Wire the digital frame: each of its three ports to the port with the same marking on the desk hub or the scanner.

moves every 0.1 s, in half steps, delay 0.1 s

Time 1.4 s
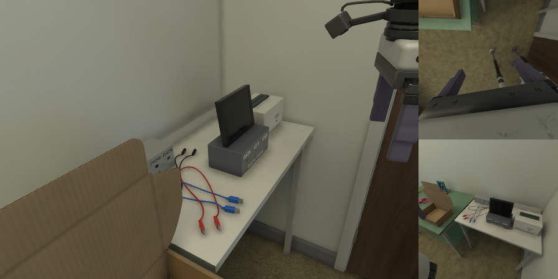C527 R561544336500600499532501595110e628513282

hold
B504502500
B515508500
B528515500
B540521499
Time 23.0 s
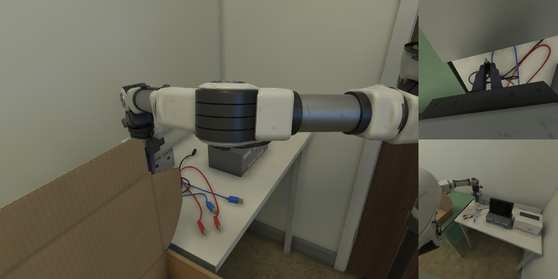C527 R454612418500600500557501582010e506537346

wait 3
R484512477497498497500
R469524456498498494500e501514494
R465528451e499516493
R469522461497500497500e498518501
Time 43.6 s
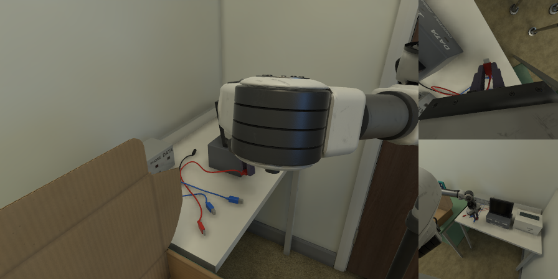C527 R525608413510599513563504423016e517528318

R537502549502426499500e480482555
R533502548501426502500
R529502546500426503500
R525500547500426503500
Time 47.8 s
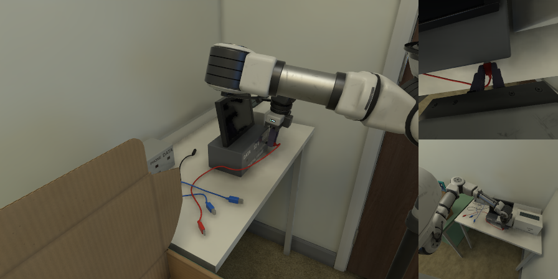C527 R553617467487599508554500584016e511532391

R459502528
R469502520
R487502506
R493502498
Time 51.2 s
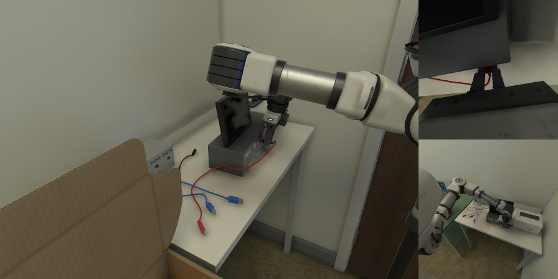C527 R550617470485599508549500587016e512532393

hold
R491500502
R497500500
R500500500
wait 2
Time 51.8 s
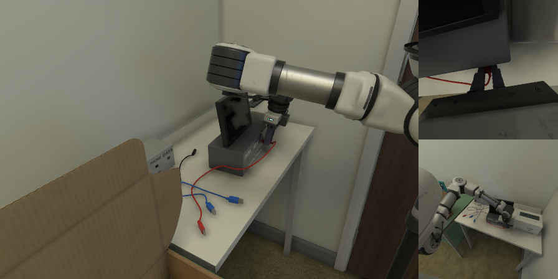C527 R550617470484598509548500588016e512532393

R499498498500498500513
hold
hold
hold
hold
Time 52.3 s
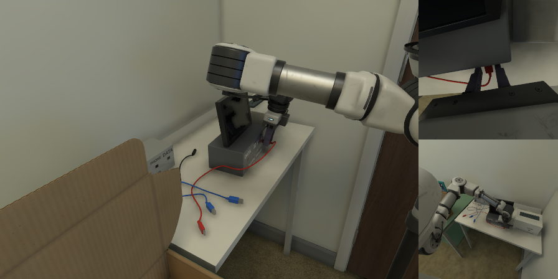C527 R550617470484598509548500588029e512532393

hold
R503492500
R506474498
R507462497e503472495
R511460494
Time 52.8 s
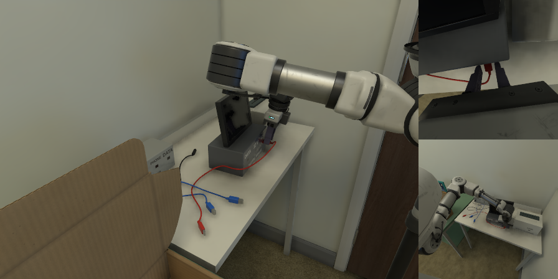C527 R551615470483598509548500588029e512531393

R512464493
R511472494
R507480497
R506488498
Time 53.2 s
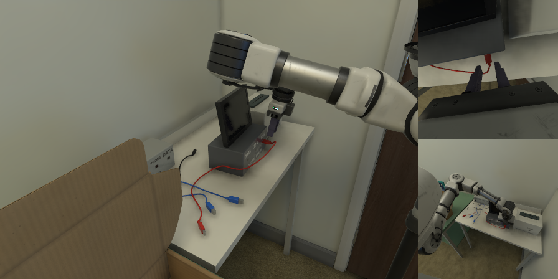C527 R553607468483598509548500588029e513526391

hold
R502498499
hold
hold
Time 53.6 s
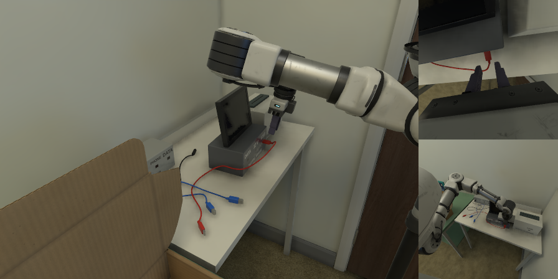C527 R554605468484598509548500588029e513525391

hold
R491498473501532494500
R483494444501566489497e474506408
R479492430501576486500e474510385
R482494430499576486500e479518388
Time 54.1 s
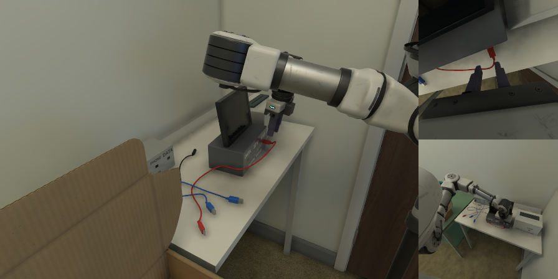C527 R552605462490599513567498574029e510526381

R483496431499578486500e487526395
R482494430499578486497e494528400
R481494428499578486500e499532406
R479496430499578486500e503532418
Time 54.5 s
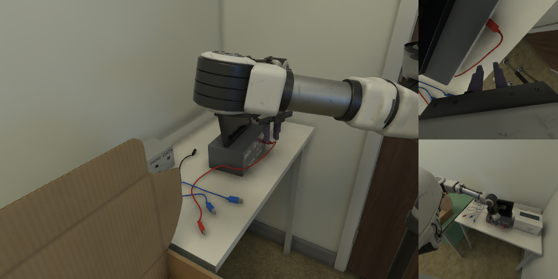C527 R547603447507599514596490525023e506531357

R476498429497578487500e506528431
R473498429494578489500e507522451
R469500430491578492500e505516465
R465504428489578493500e505508475
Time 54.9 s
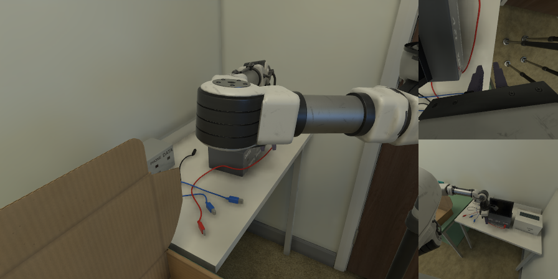C527 R542602431521598503593481468023e507537342

R462504428488578494500e505504483
R461504429487578493500e503500485
R459510433488576494500e504494489
R457516440488576494500e502498493
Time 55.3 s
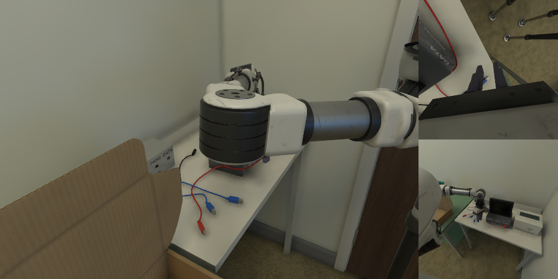C527 R534603415521596482559473424023e508539337

R454522447487576497500e501494502
R452530454488574502500e502464506
R455534464490568503500e502460512
R461532475493558503500e501480507
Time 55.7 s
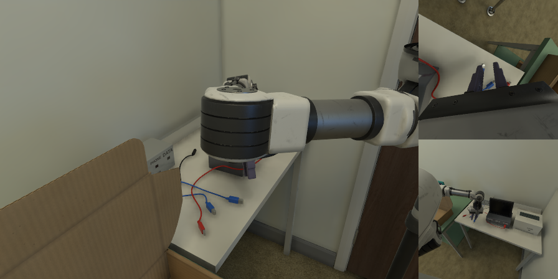C527 R523608403506593465510464407023e509535336

R469528481494546502500
R475522485494536502500
R481516489497526503500
R487512493498518501500
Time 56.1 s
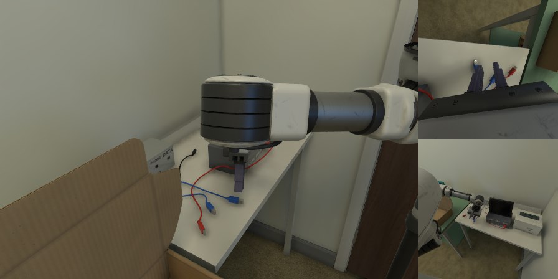C527 R516615399490591460477459412023e509533337

R491508495498512501500
R495506497498508501500
R497502500500504500500
hold
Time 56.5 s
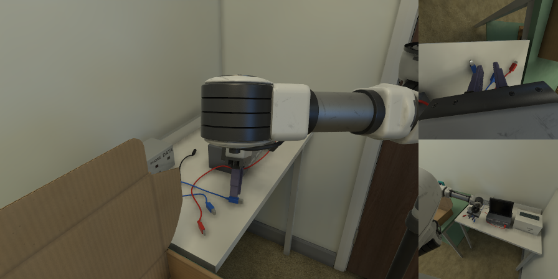C527 R514617398485591460468457415023e509533337

hold
hold
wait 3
R503512516499498498494
R502524532498496494500
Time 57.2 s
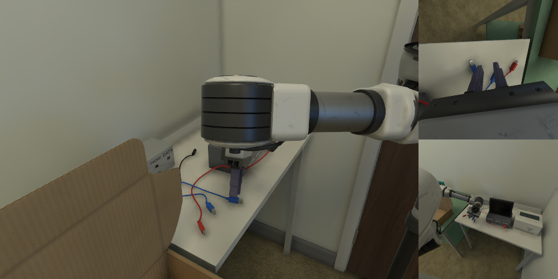C527 R514617398485591461468458415023e509533337

R503528539497494493500
R502528534498494494500
R502522522499498496500
R500518510e497508515
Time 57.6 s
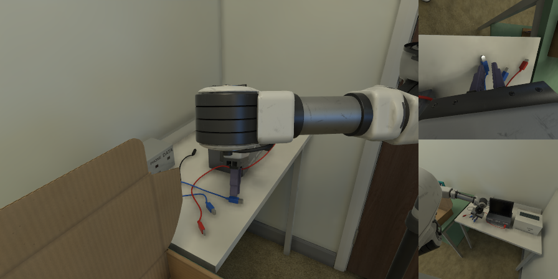C527 R514622405491590458469457415017e506539345

R501514504500500500500
R501512502
R500508500
hold
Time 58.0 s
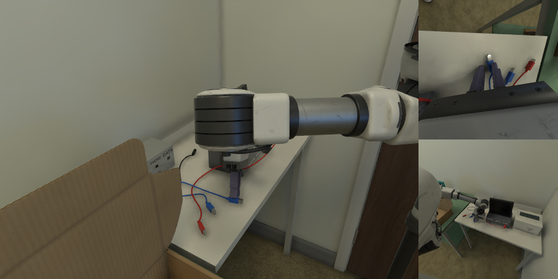C527 R515625407492590458469457415017e506541348

hold
R499504496
R498502494
R497502490
R497502490
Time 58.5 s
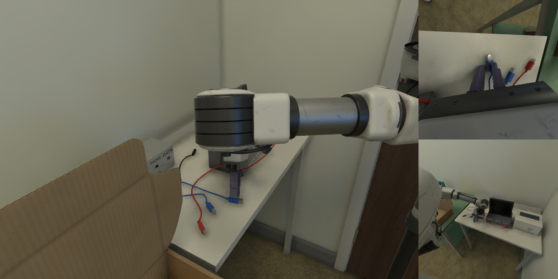C527 R514625406491590458469457415017e506541347

R497504490
R497506490
R498506491
R498508494
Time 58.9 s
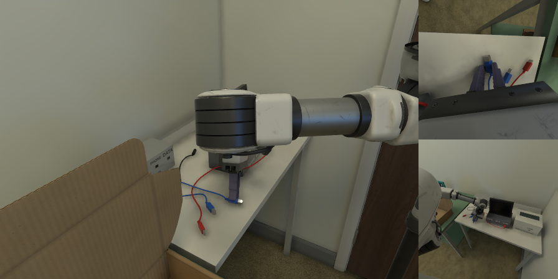C527 R514625404491590458469457415017e506540345

R499506496
hold
hold
R500500500500500500497
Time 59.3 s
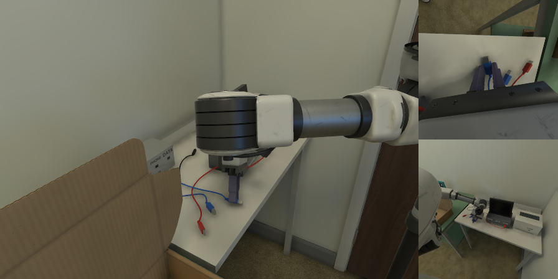C527 R513626403492590458469457415017e506541344

R500500500500500500496
R500500500500500500509
hold
hold
R500500500500500500497
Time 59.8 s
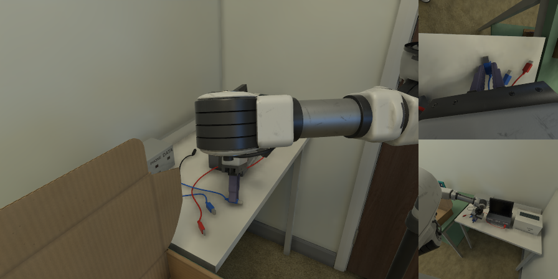C527 R513626403492590458469457415015e506541344

R500502500502500499500
R500502500513500497500
R500502500527500496509
R500502500533500494500
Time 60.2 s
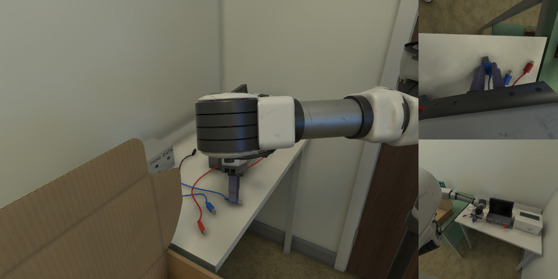C527 R513626403492592461469461413016e507541342

R501502502533502494497e525508426
R501502502532502495496
R501500502531500493509
R500500500526500494500
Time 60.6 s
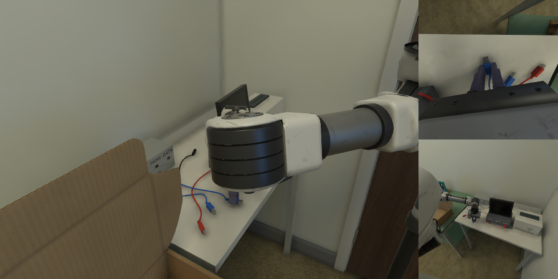C527 R513626403496599485466485407015e512543325

R500504500520500496509
R500508500
R502510499
R503514500500500500500
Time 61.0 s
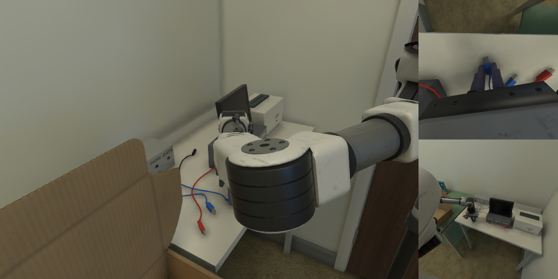C527 R513627403499600500466500406015e517547316

R500516500
R500512500
hold
hold
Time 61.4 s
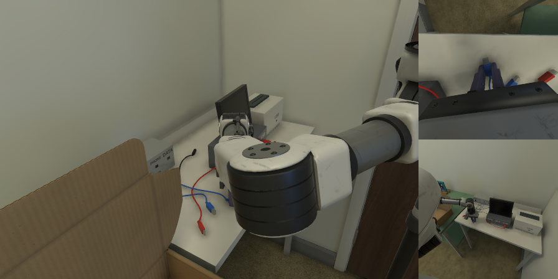C527 R513628403499600501466500406015e517548315

R500480500499500498490
R498448501499498498500
R489428506498482501500e500458500
R479424509498464501500e498458510
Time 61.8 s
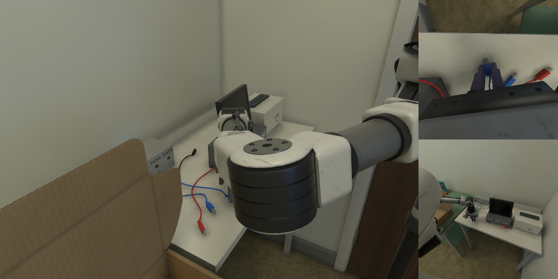C527 R513623404500600500467500406015e517545315

R470424517499446498500e496462508
R462424520500434497500e494464518
R462430523499428498500e492464519
R460436524500428500500e492466525
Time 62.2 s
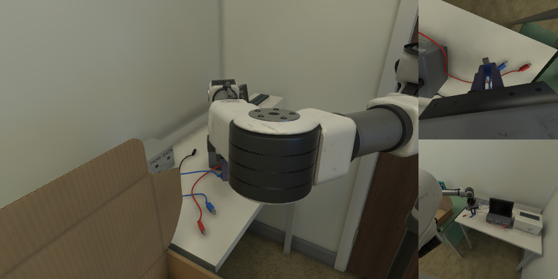C527 R507606407501600500504500400014e516537317

R461446529500428500500e491468528
R461454531500426500500e490472532
R461466534500426500500e489474534
R461474537501428502500
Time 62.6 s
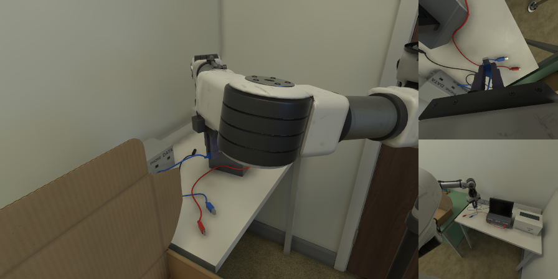C527 R499593413502600501556500417014e514530323

R462480539500428503500
R463484540501428502500e488482543
R463486540501428502500e490480542
R462486539501426502500e490484544
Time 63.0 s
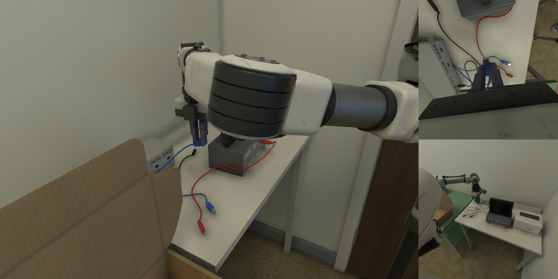C527 R491588422501600502591500459014e512526332

R463488540501426502500e491486546
R466492543501428502500e491488549
R467500545501428502500e490492552
R468506546501428502500e492496553
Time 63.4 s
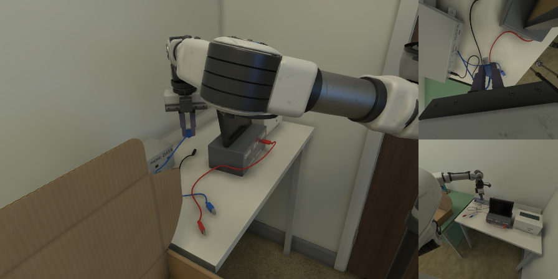C527 R483586431499600503599500513014e510522342

R471510547501430502500e493498555
R472512545500434503500e494498553
R477512539500444503500
R484512531501456502500
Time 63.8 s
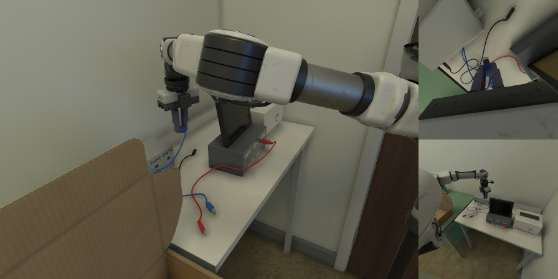C527 R477588441497600503579500561014e508522354

R488510523501468502500
R490506516501476502500
R493504511501484502500
R498502507500490500500
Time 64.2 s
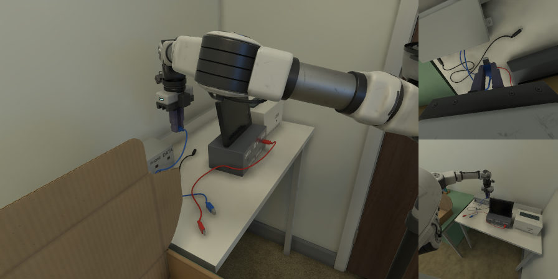C527 R474590447496600503560500580014e508523360

R498502504
R500500503500498500500
R500500500
hold
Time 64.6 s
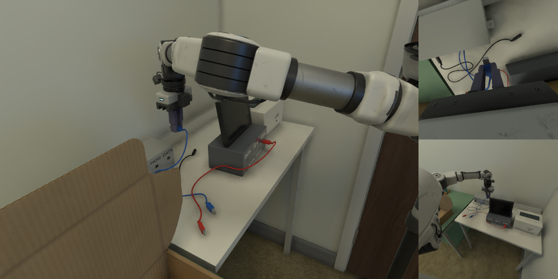C527 R473590448496600503556500583014e508524362

hold
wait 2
R497528497e497510500
R497556493499500498500e494522499
R495568491500500497500e493530498
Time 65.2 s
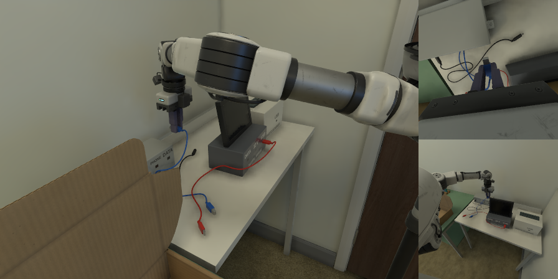C527 R473592447496600503556500583014e508524362

R495566491500498497500
R495566491
R495564494
R494558492499500498500e495528504
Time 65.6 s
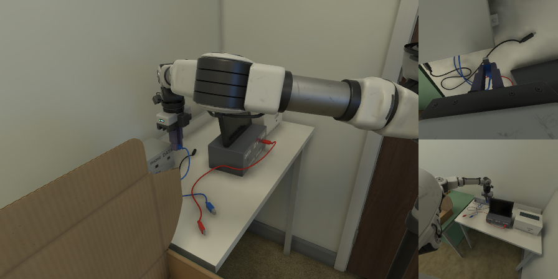C527 R472607445498600502555499584014e506532361

R493548495e497526505
R493528501e498518507
R490512503e499508508
R493502503e501498504
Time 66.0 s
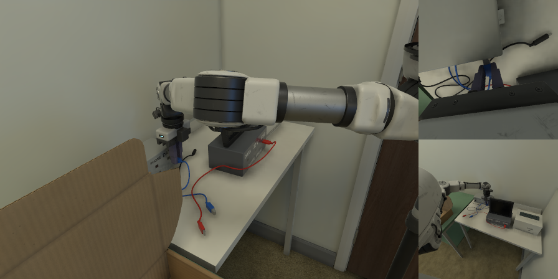C527 R470618445499600502555499584014e505538362

hold
hold
hold
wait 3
R495500504
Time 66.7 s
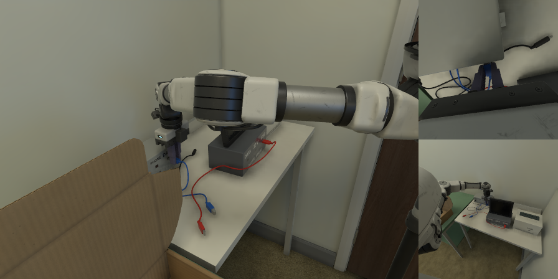C527 R470618445498600502555499584014e505538363

R492500506502498499500
R491500508
R491500508500500500500
R488498510
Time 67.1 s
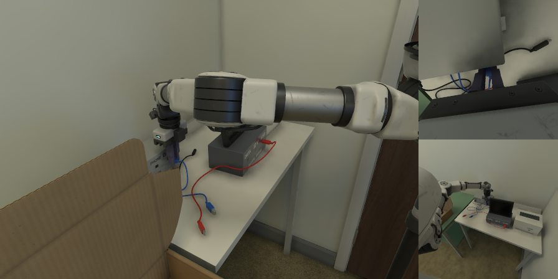C527 R468618446499600502554499584014e505539364

R483500511
R482500512
R480500514
R480500514
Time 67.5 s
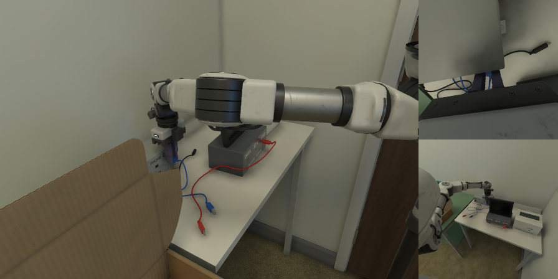C527 R467618447500600501554499584014e505540367

R485500510
hold
hold
R491500505
R498500501
